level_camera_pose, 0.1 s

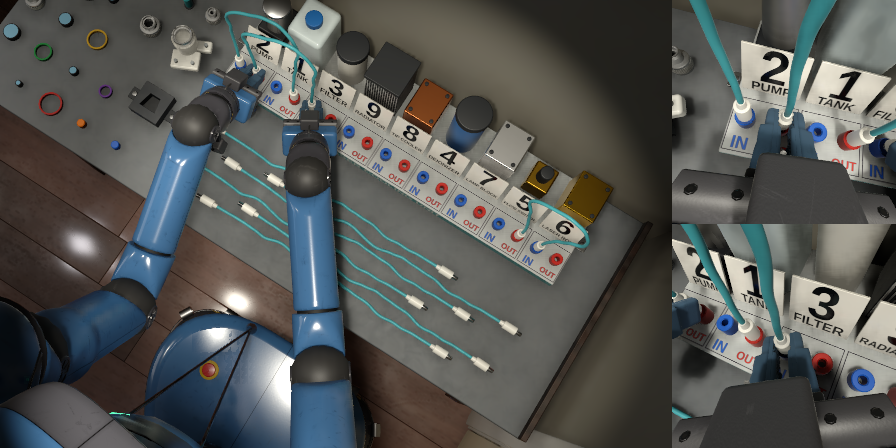R -50 1433 456, 1 67 74, 100 0 -1, 13. L -159 1432 523, 35 67 65, 87 1 -48, 12. Base. Camera 1497, 0 99 17, 100 0 0
R487858364501567574600500499013 L460858381535567565587501452012 B500500500

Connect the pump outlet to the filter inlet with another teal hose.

R487866364500571571600500500000 L460865381534571562587500452000
